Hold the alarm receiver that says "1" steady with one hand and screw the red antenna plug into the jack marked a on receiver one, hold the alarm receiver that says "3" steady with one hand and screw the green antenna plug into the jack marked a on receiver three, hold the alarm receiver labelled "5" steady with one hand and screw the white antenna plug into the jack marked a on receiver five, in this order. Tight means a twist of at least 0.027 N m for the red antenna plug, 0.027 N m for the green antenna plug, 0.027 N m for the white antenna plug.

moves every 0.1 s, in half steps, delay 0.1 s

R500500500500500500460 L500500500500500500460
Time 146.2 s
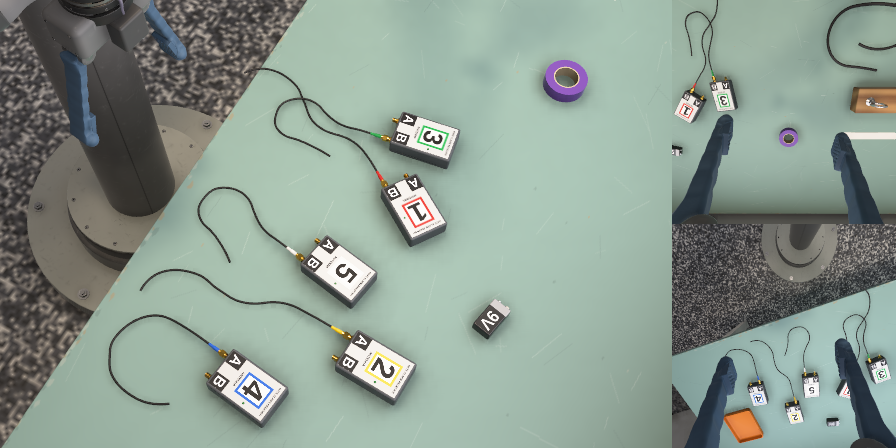C564 R446710389500600500561500579124e378659342 L552713449500600500561500580124e538666530

R504502500504508499460 L498504494497508493460
R510504498507518497460 L496508484494522483460
R518508497514534497500 L494516472487540471460
R525510497519546495460 L492520462482556460476
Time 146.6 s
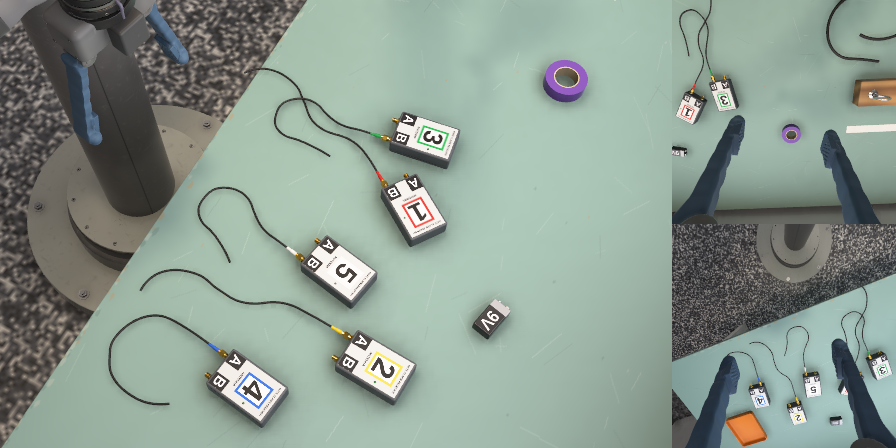C564 R447711389501600504568496573092e377662342 L551714447508600496569497572084e538668531

R531512497523554493460 L490524457479564452500
R533512496525556493460 L487522454478568448500
R533512496525556493460 L486522452476570449500
R533512496523556493460e484562502 L486522452476570449500
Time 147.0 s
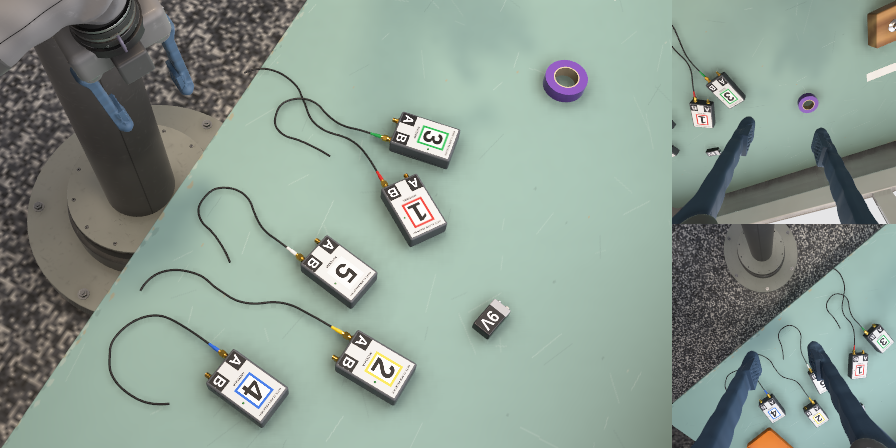C564 R453713388509598517588484545042e375671342 L549718439531592476589481541074e536677536

R533512496523558493478 L486522452482568447500
R533512496522558491500 L483522451487568445500
R533512496524558491500 L482524449497566441500
R533510496524556491500 L481526450506562438500
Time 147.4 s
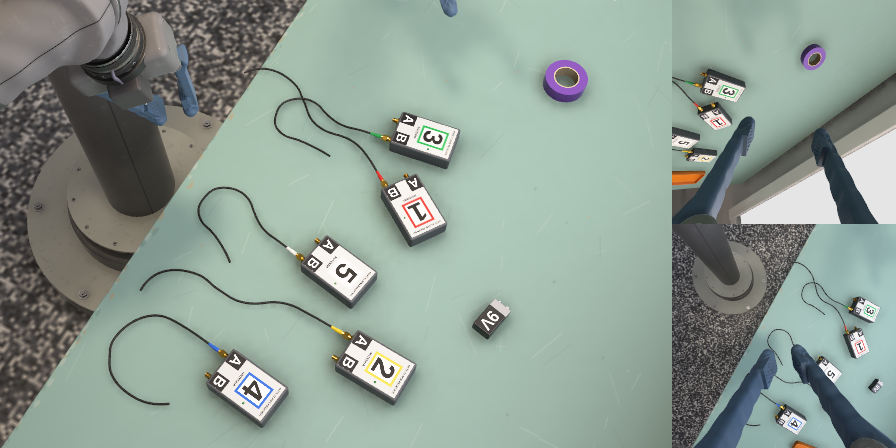C564 R458715388521594525597476510020e372682343 L547722431544576453588453506074e533684543

R534510493524556491500 L481528450512558436500
R534512493522556491500 L480528448515556432500
R534512493524558489500e479564517 L482526449515556434500
R535512495524556489500e477568519 L480526448517556433500
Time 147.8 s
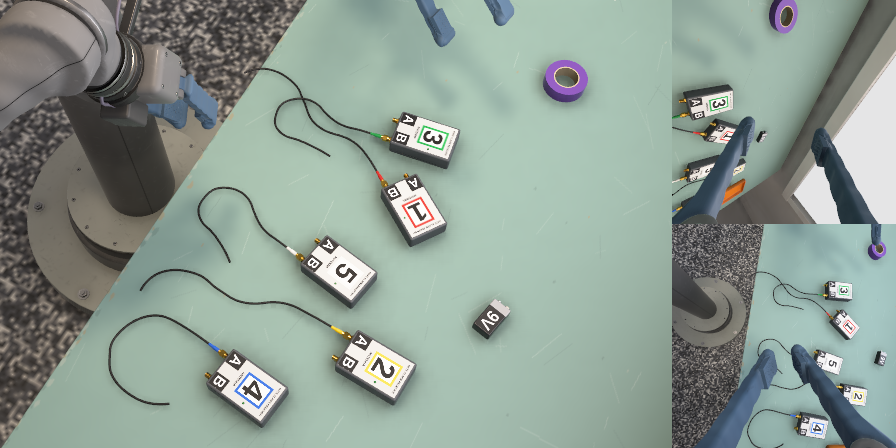C564 R464717387535589529592473473020e368691345 L543727422553561441559424474074e532691540

R534510493526556484500 L480528448523556438500
R534510493526554479500 L478532448533556440500
R534510493527552477500 L477532447541556446500
R536510493527550475500 L475534447546554448500
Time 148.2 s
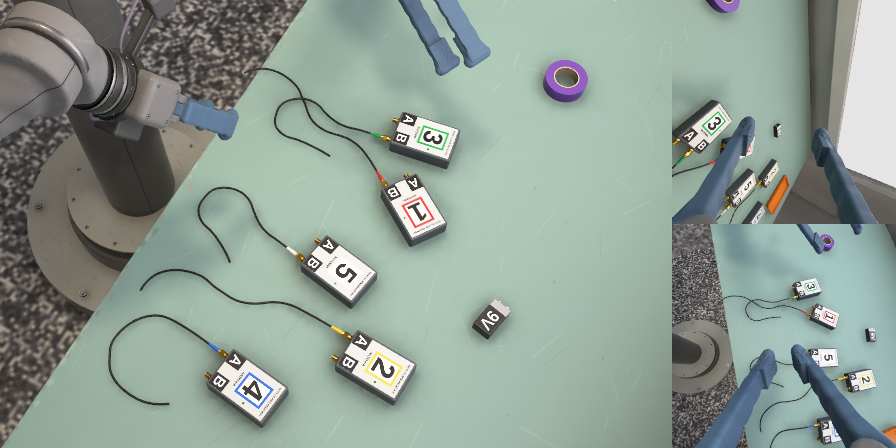C564 R470718386551581528577471444020e365701348 L540732414553553434521416449074e532694537

R538510492526550473500 L477534447549554449500
R536508493526550473500 L475534447550552451500
R535508491527548470500e469592563 L475534447551556455500e515478432
R536508493530544467500 L475534447551558461500e517466432
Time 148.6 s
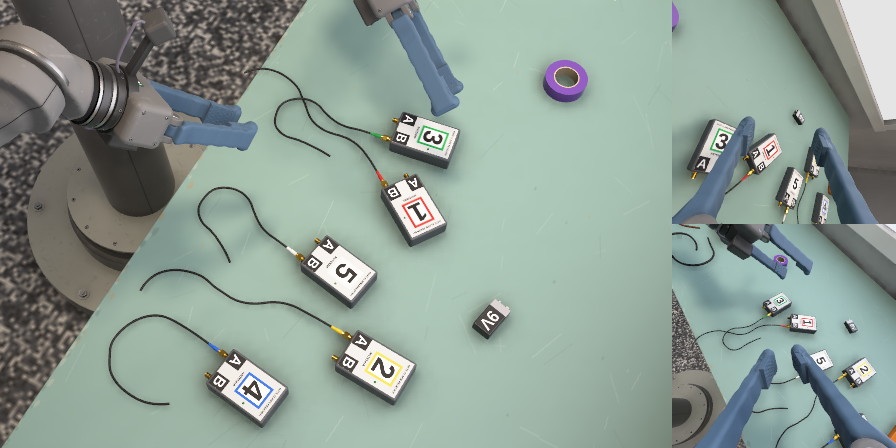C564 R476720384571567522552472419020e359714355 L536738404548557434476435427074e534694527

R536510493532538462500 L476534449554562468500
R536508493533532457500 L476534449555564475500
R535506491533528453500 L475534452556566478500
R535506491533526453500 L475536452557566480500
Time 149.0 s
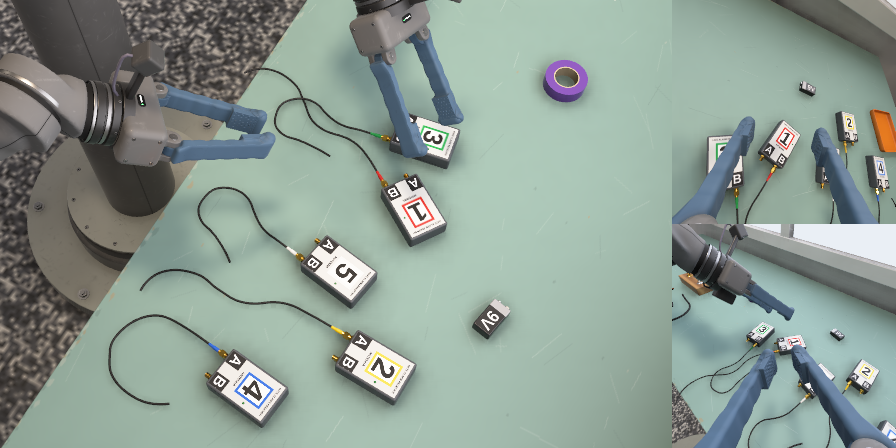C564 R482721383588545516527481406020e354731369 L531744395536570438438468428074e537688514

R531506490532524455500 L476538455554562484500
R527506492527522460500 L482546460546554487500
R521506494522518468500 L489548470533538492500
R518504495516514475500 L494548479519522495500
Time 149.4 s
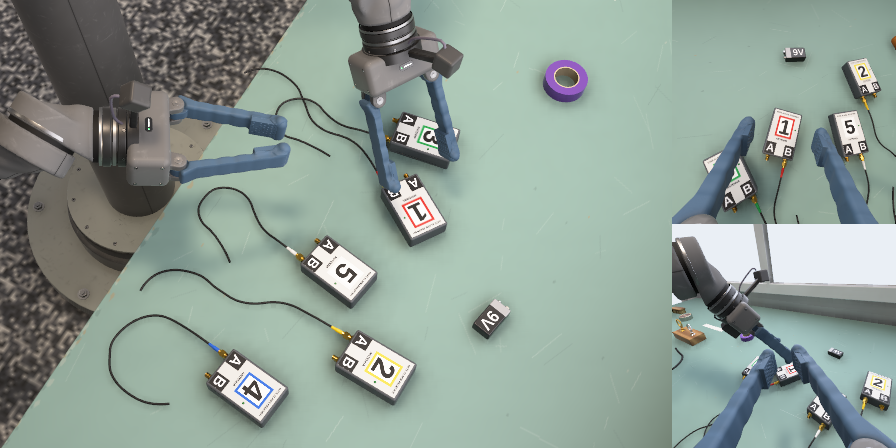C564 R488722381598519509510494401020e351746390 L528751387524584452414495449074e537680499

R511502496511510483500 L498536488509510496500
hold
hold
R500500500 L502502499
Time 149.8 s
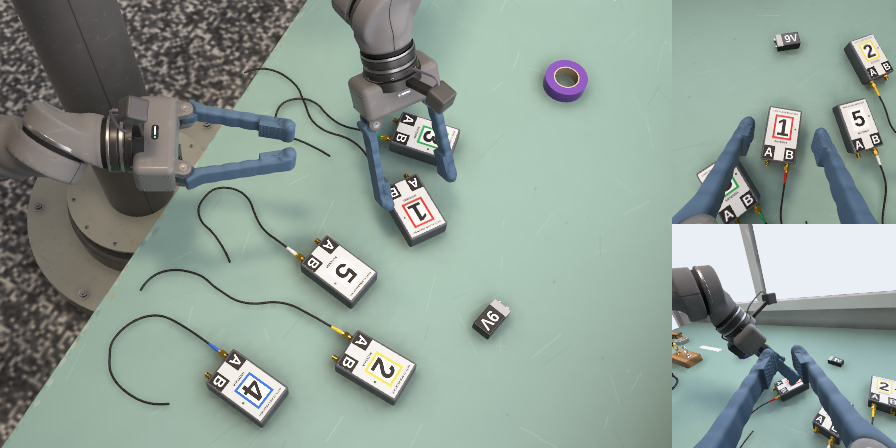C564 R490722381600509504504500400020e351751400 L527757385523587455411500455074e535681492

hold
hold
L499512498
L500530496
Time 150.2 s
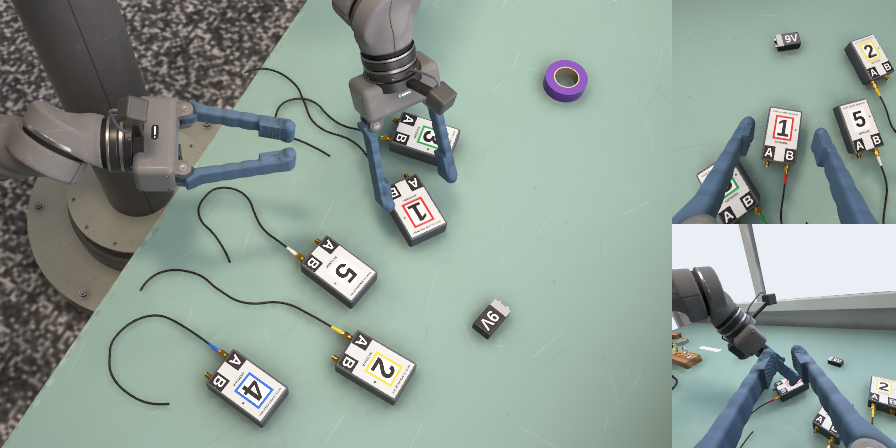C564 R490723381600509504504500400020e351751400 L527757385523587455411500455074e535682492

L502548493
L503558492
L503556492
L503546492
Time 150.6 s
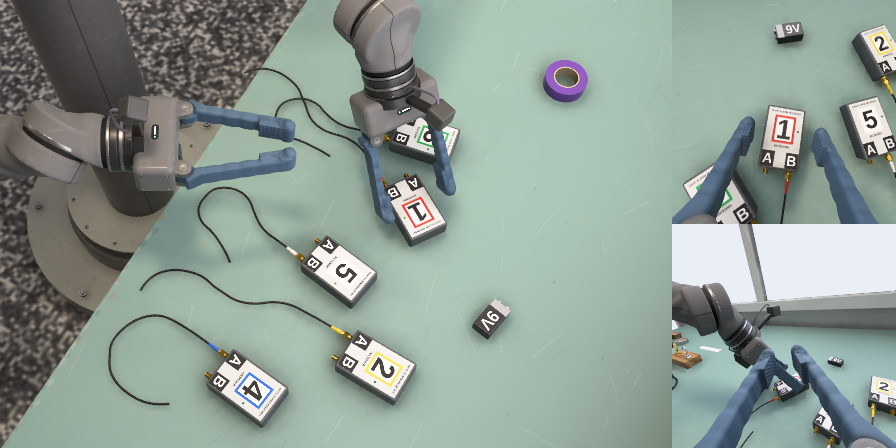C564 R490723381600509504504500400020e351751400 L528767384522587456411500455074e533687490

L504530494
hold
hold
hold
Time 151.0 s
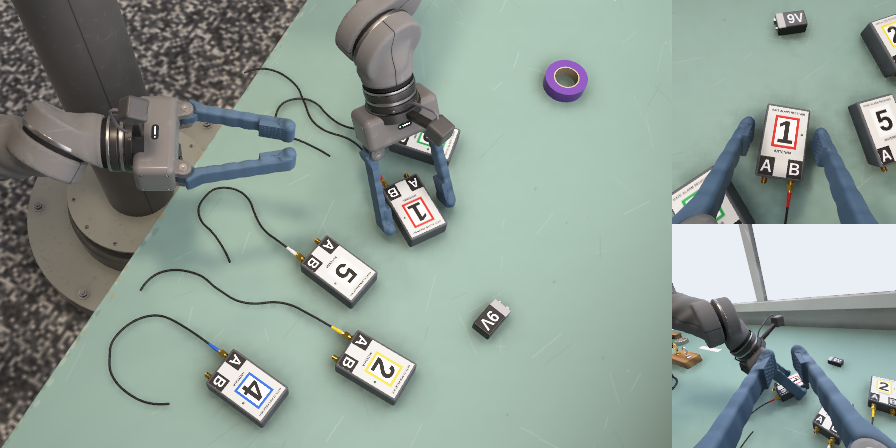C564 R490723381600509504504500400020e352751400 L528770383523587455411500455074e532689490

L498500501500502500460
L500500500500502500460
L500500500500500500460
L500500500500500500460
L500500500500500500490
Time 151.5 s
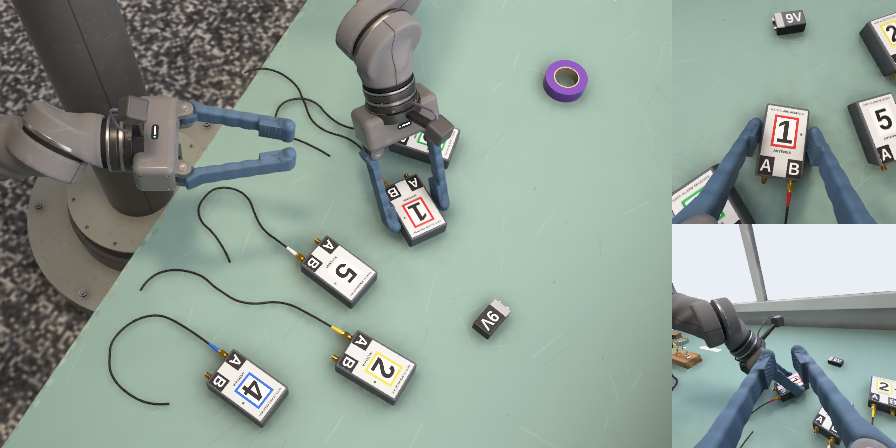C564 R490723381600509504504500400020e351751400 L528770383522587455410500455054e532689490

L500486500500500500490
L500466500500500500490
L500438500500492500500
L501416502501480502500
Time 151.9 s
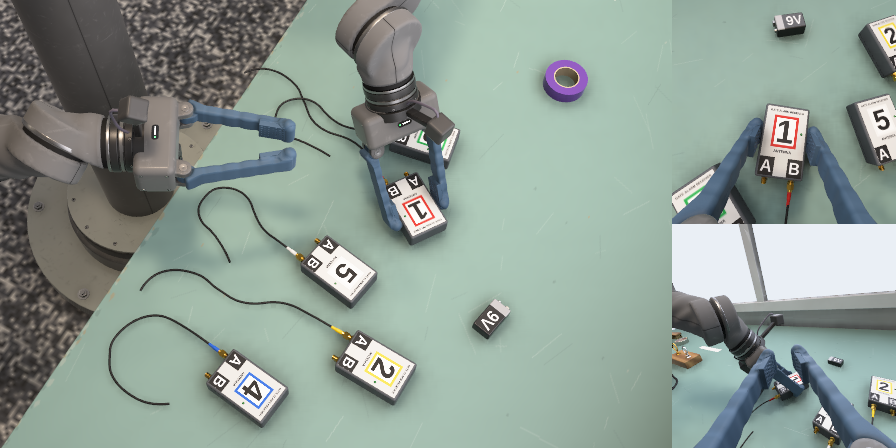C564 R490723381600509504504500400020e351751400 L528768383522586455410500455054e533688490

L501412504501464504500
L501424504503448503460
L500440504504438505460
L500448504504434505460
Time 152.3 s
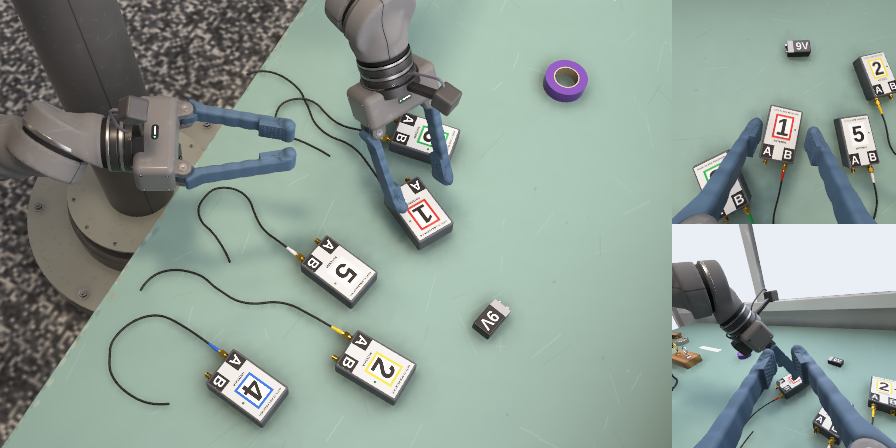C564 R490722381600509504504500400020e351751400 L529754384529587460420499440052e534681488

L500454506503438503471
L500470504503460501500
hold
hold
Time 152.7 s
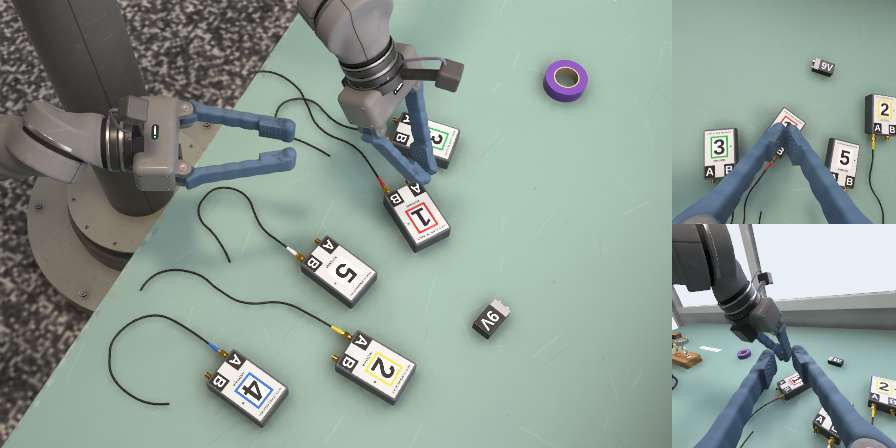C564 R490723381600509504504500400020e352751400 L528746384539588474447498415000e531674479

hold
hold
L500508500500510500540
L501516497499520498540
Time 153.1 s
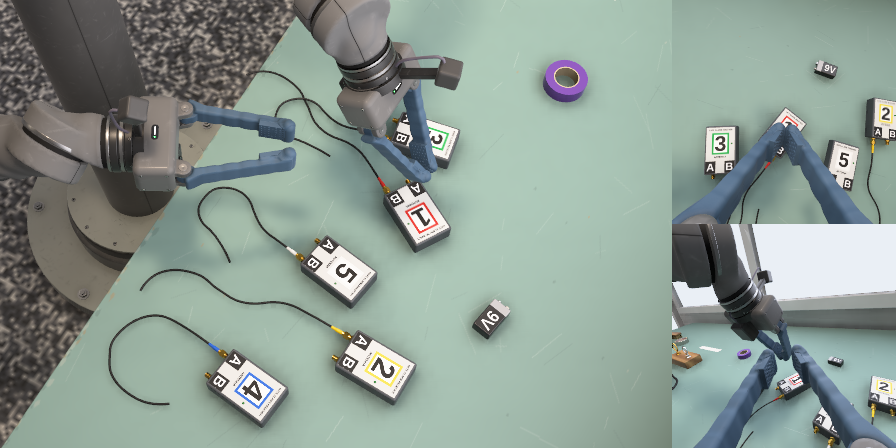C564 R490723381600509504504500400020e351751400 L528746384539588474447498415000e531674479

L501524497499532498540
L500530496499540496540
L499534496499546496540
L499534496497546497540
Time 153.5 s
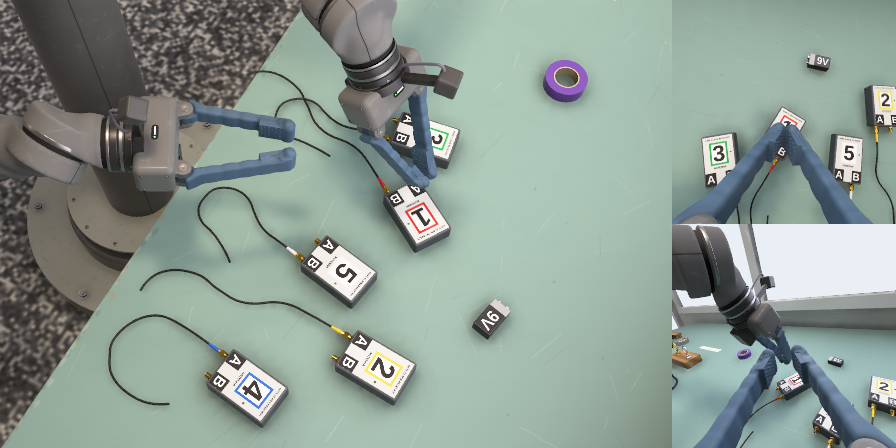C564 R490723381600509504504500400020e351751400 L529749384535588468435499424000e532677482

L500532496497542499540
L500528496497538499540
L501522497499530498540
L499516498499522498540
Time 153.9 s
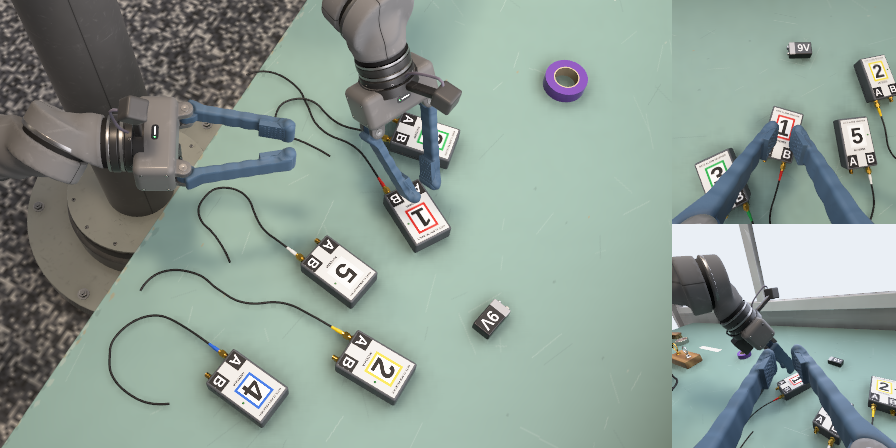C564 R490723381600509504504500400020e351751400 L528756383526587458416500446042e534682489

L500508500499512498530
hold
hold
hold
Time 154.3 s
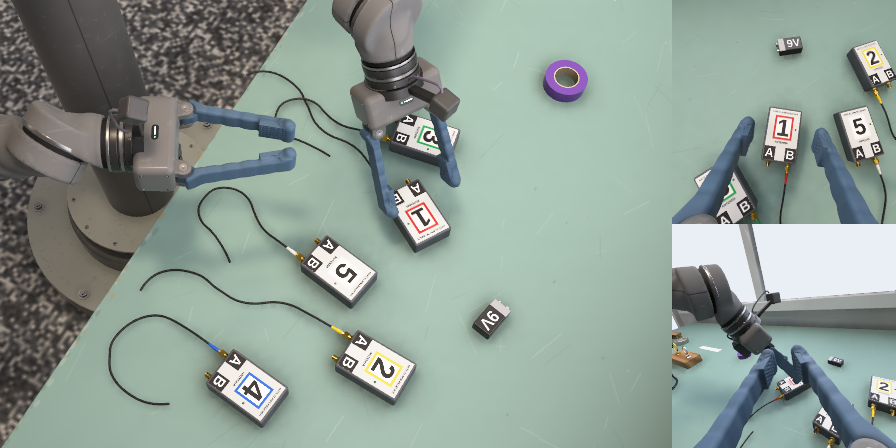C564 R490723381600509504504500400020e351751400 L528757383524587456412501453075e534683490

L501520497
L502540495
L503556492
L505558490
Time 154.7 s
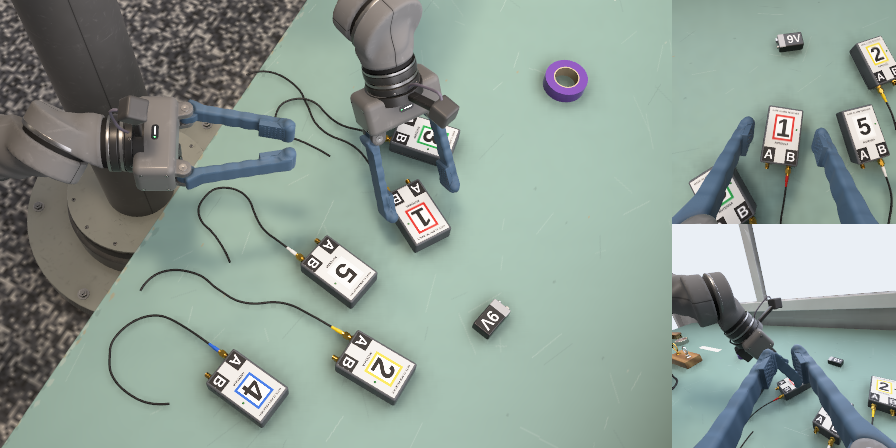C564 R490723381600509504504500400020e352751400 L529762382524587456412500453075e533686489

L503552492
L503540492
L501524497
hold
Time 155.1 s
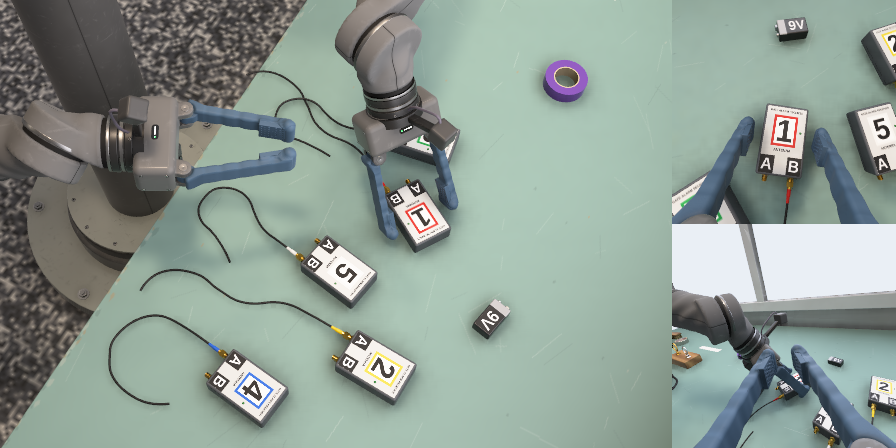C564 R490723381600509504504500400020e352751400 L529770381524587456412501453075e531690488

hold
L500500500
hold
L500500500500500500460
L500500500500500500460
L500500500500500500460
hold
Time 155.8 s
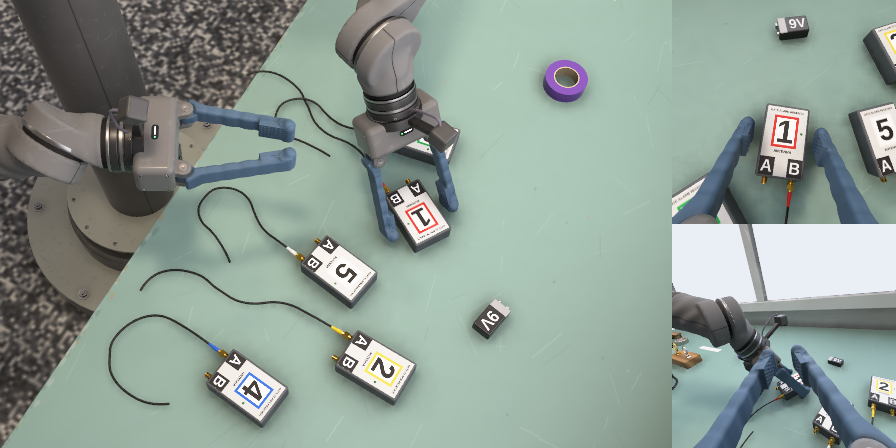C564 R490723381600509504504500400020e351751400 L529770381524587456412500453075e531690488

L500500500500500500460
L500500500500500500460
L500496500500500500490
L500480500500500500490
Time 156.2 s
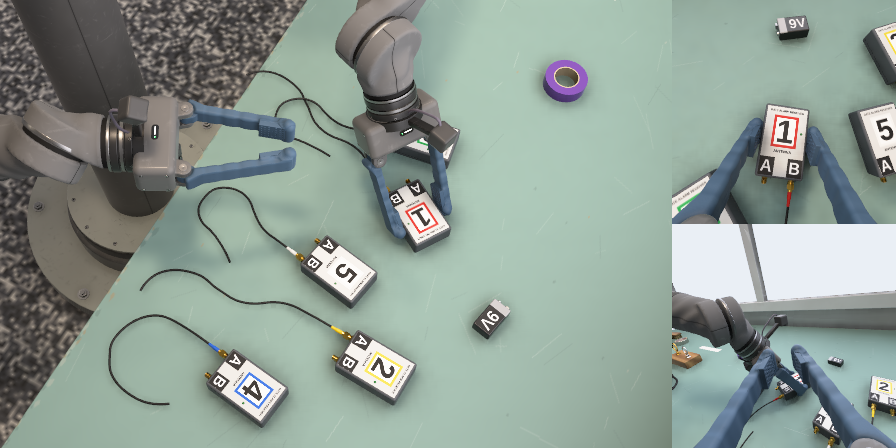C564 R490723381600509504504500400020e351751400 L529770381524587456412500453054e531690488

L500456500500498500490
L500428500501488502500
L501410502501476502500
L498416507501460504500
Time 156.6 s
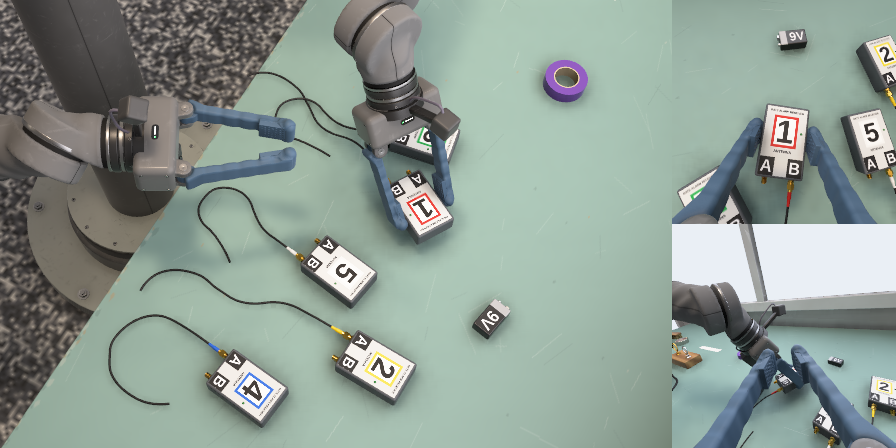C564 R490723381600509504504500400020e351751400 L529762381525587457414500449054e532687488

L499430509503446503500
L497442510504438505500
L497446510504434505500
L498448511504432505500
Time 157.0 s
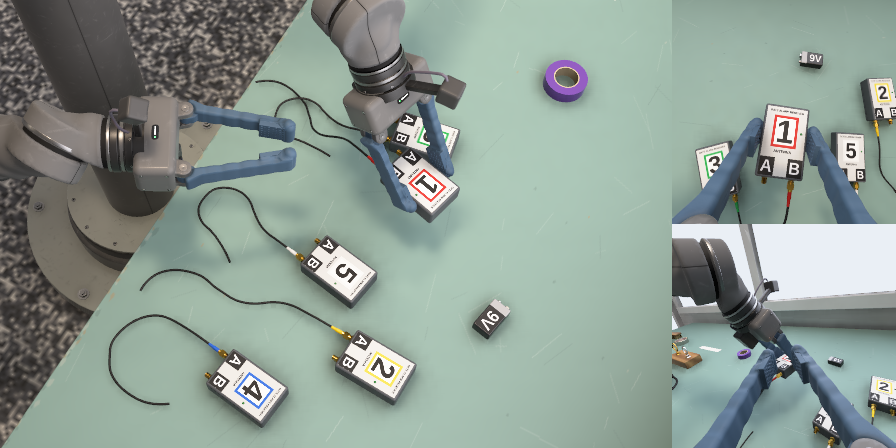C564 R490723381600509504504500400020e352751400 L529749383536588469438498422054e532678481

R503500501 L498450511504432505500e479446440
R517502500 L496450512503432503500
R533502502 L496450512505434502500
R548504501 L495454510503440503500
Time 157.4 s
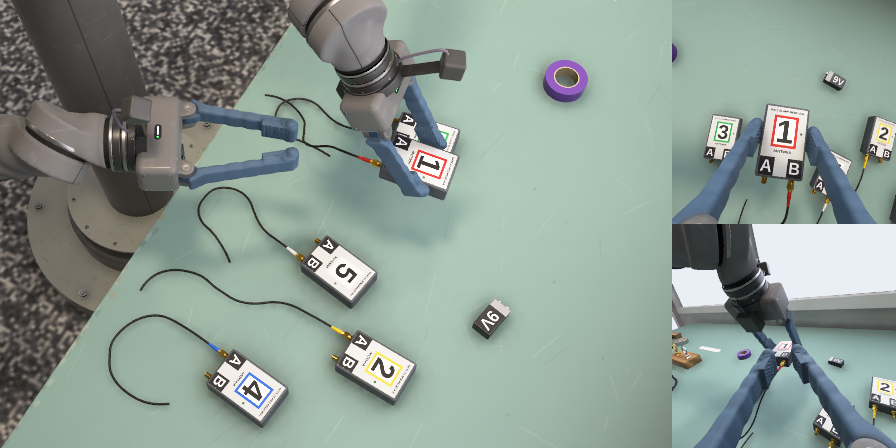C564 R492723381600509504504500400020e354751400 L528740385543590487474498404054e528669471

R553504503 L497458508504448505500
R546504504 L497468508503458503500
R536504503 L498476505503470503500
R520502501 L499486503501482502500
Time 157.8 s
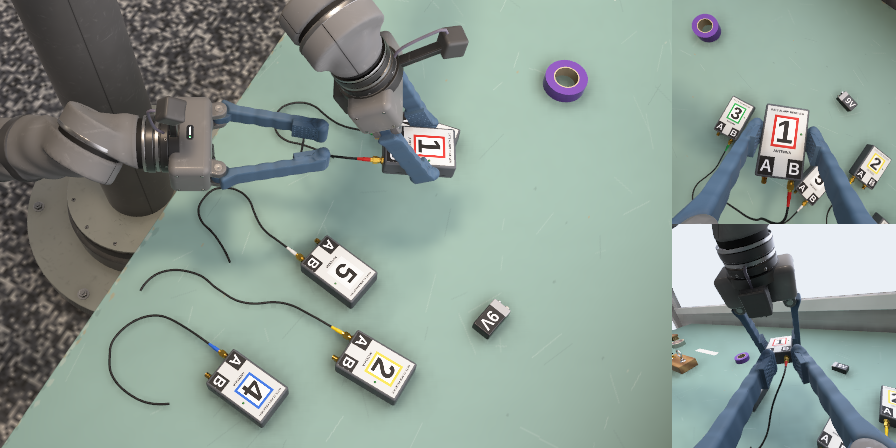C564 R500723381600508504504500400020e362751401 L528734386542591500501500400054e524662465

L501492502500492500500
L500498500
R500500500
hold
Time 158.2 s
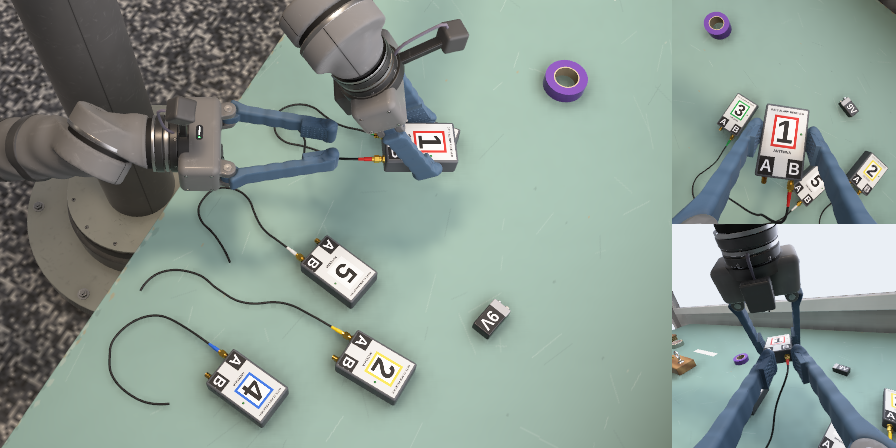C564 R501724381600509504504500400020e363751401 L528733386542591502505500400054e524661464

R502500499500500500496
R511508500
R523516500
R537526501500498500500
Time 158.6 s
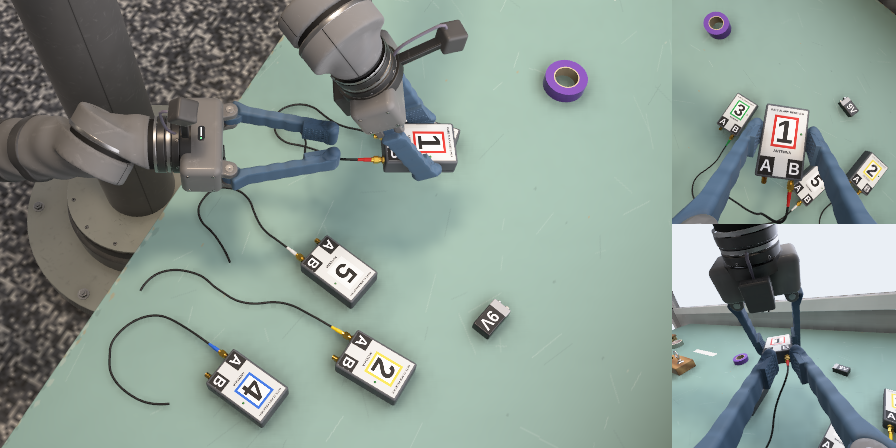C564 R502724381600509504504500400016e363751401 L528733386542591502504500400054e524661464

R545530500
R545532500
R539530502
R531522503
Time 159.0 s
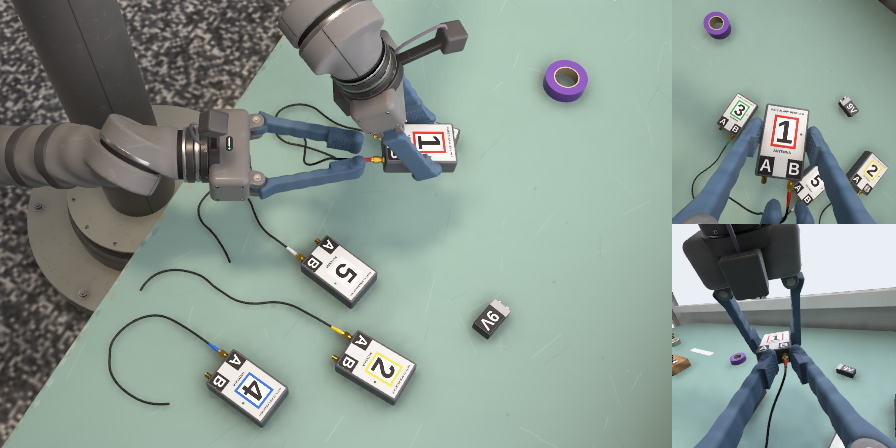C564 R511730382599509505505500400016e370751400 L528733386542591502504500400054e524661464

R524516501
R515510501500500500500
R509504501508500499500
R504500500548504501500
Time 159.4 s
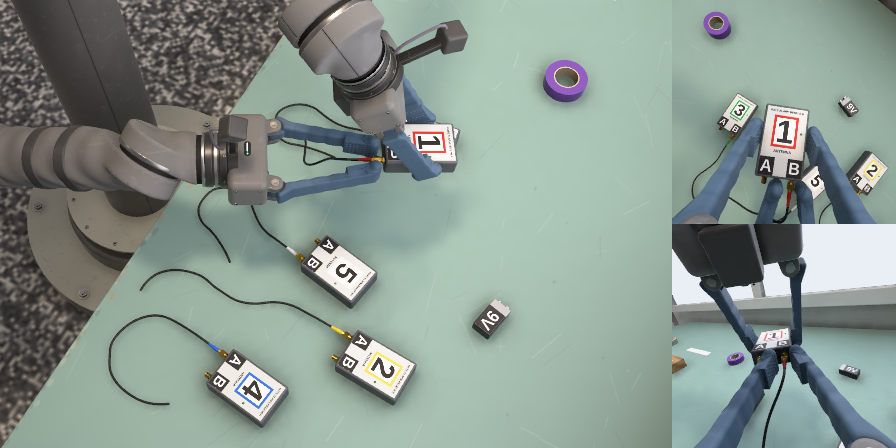C564 R514732382600508505505501400016e372750401 L528733386542591502504500400054e524661464

R504500499591508503500
R503500501622510506500
R500502500634510508500
R500500500637512510500
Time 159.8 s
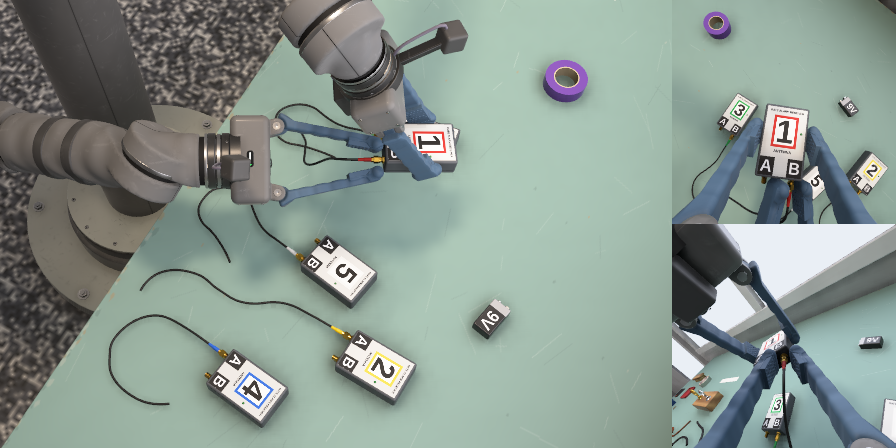C564 R515732382600507506500560420016e379753414 L528733386542591502504500400054e524661464

R500500500637512510500
R500500500636512508500e543496567
R500500500636512508500e520498531
R500502500636510508500e505498509
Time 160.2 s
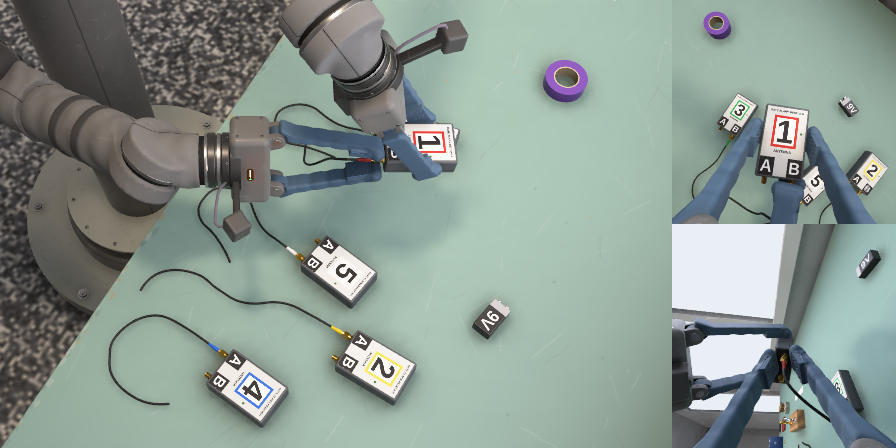C564 R515732382600507505493599491016e386753426 L528733386542591502504500400054e524661464

R500502500628510509500e498500494
R500500500590508506500e497500493
hold
hold
